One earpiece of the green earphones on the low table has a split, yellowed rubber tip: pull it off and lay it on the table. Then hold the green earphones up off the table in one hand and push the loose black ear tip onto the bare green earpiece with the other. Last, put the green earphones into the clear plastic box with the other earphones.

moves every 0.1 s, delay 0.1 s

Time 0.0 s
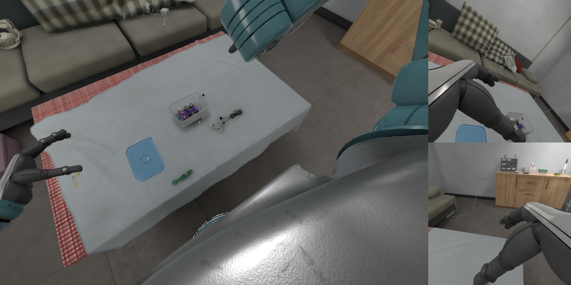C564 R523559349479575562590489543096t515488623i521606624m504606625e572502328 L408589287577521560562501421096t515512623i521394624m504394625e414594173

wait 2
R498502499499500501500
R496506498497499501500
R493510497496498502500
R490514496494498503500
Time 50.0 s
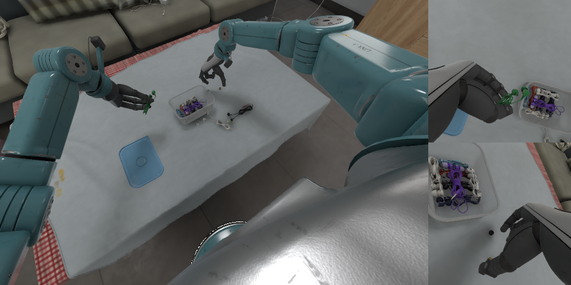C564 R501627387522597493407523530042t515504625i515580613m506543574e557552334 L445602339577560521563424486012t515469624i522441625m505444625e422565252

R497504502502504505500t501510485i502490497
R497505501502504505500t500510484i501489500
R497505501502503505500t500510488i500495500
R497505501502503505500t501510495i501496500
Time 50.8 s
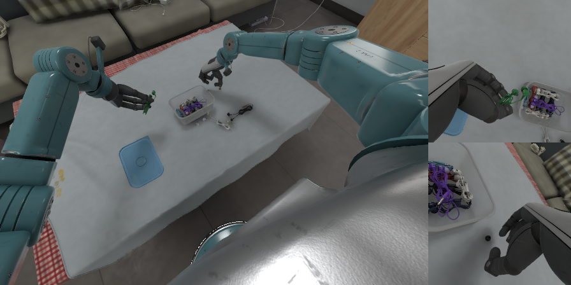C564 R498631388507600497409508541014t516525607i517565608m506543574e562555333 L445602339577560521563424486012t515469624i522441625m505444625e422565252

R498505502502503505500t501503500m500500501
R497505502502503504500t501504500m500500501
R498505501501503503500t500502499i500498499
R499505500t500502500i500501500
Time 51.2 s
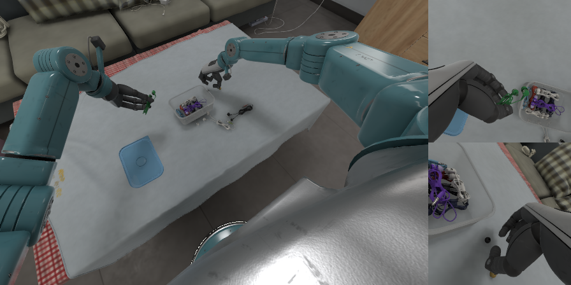C564 R497633389502600499411502545011t517527607i518564608m506543574e563557332 L445602339577560521563424486012t515469624i522441625m505444625e422565252

R500505500t500501500i500501500
R499506500
R500506500
R500505499
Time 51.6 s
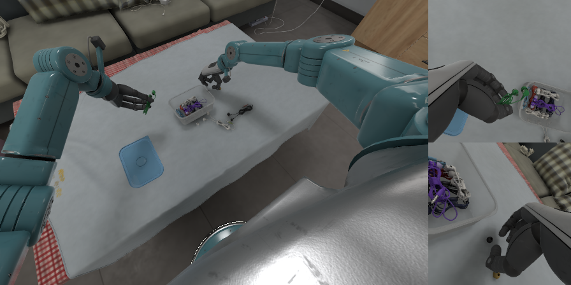C564 R497636389500600499411501546010t517529606i518565608m506543574e562559331 L445602339577560521563424486012t515469624i522441625m505444625e422565252

R500503500
hold
hold
hold
R498502500
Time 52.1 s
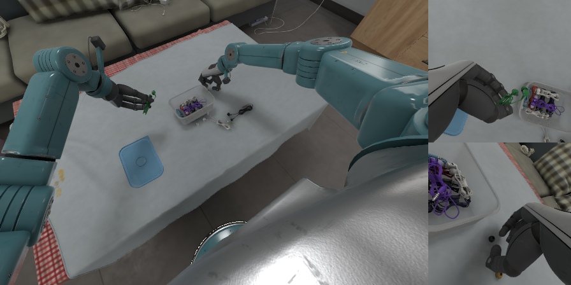C564 R497637389500600499411501546010t517529606i518565608m506543574e562560331 L445602339577560521563424486012t515469624i522441625m505444625e422565252

R496504500
R494505500
R493506500
R495507500
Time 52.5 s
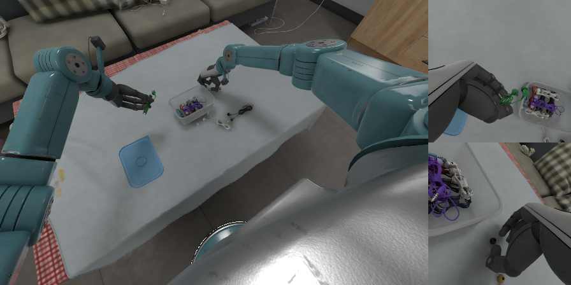C564 R495638389500600499411501546010t517529606i518565608m506543574e559561331 L445602339577560521563424486012t515469624i522441625m505444625e422565252

R497508500
R499508499
R500507500
R500504500
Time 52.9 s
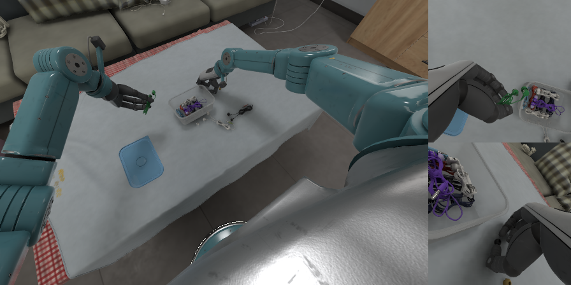C564 R494642389500600499411501546010t517529606i518565608m506543574e556563330 L445602339577560521563424486012t515469624i522441625m505444625e422565252

R500503500
hold
hold
R501501499
R501500499i499502501
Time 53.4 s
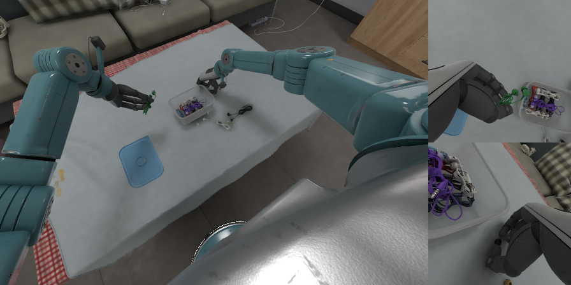C564 R493642389500600499411500546010t517529606i518564607m506543574e555563330 L445602339577560521563424486012t515469624i522441625m505444625e422565252

Ri499502501
hold
R500501499
R500503499i499501501
hold
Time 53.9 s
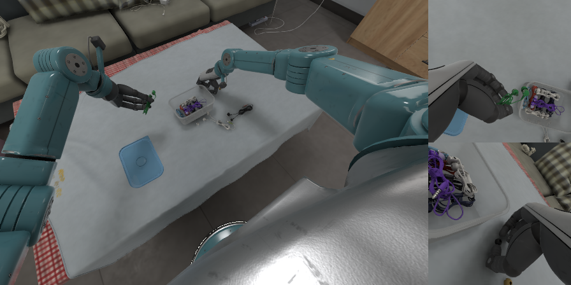C564 R494642389500600499411501546010t517529606i517565607m506543574e556563330 L445602339577560521563424486012t515469624i522441625m505444625e422565252

hold
Ri499501502
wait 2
Rt500505500i500496501
Ri500495500
hold
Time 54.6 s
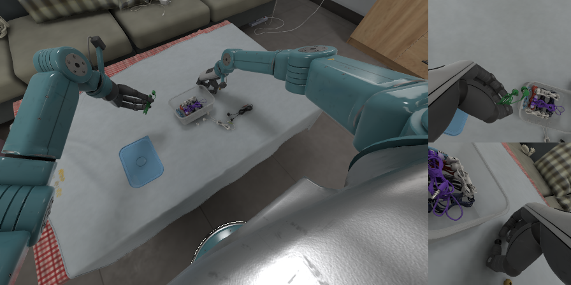C564 R493642389500600500411500546007t517531607i518563608m506543574e556563330 L445602339577560521563424486012t515469624i522441625m505444625e422565252

Ri500495500
Rt500501500
Rt500502500i500496501
Rt500503500i500496501
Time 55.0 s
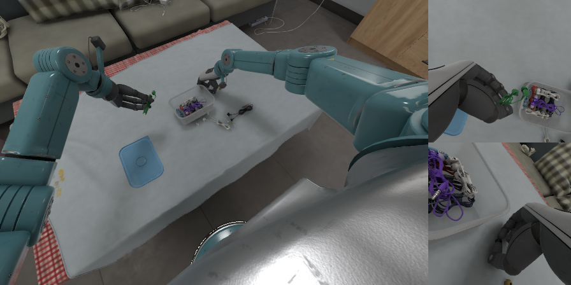C564 R493642389500600500411500546002t517534606i518559607m506543574e556563330 L445602339577560521563424486012t515469624i522441625m505444625e422565252

Ri500495500
Rt500500499i500499499
Rt501500498m500500497
R501502499t501502499i501497499
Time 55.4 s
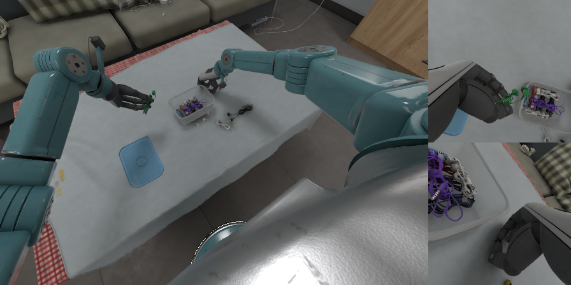C564 R493642389500600500411500546000t517535607i518557608m506543574e556563330 L445602339577560521563424486012t515469624i522441625m505444625e422565252

R501498499m500500497
R501495500i500498500m500500497e504493503
R500492500t500502499e504492503
R500491501m500500498e505493502
